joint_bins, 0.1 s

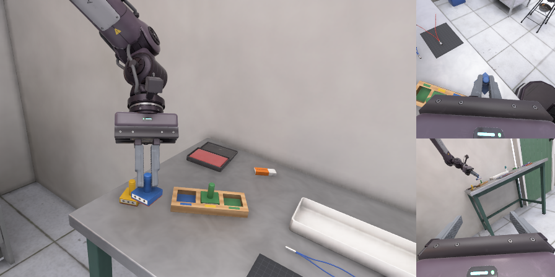R joints 2 66 -56 113 -1 34 -133, 340 -68 796, 28 96 -7, 92 -29 -27, 110. L joints 129 29 127 89 72 16 -55, 481 491 907, 52 -40 -76, -62 -79 0, 13. Torso joints 651. Camera 774 227 1176, -51 76 -41, 79 60 12

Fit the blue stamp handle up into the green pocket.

128 128 128 128 128 128 128 255 128 129 128 126 127 128 131 0 128
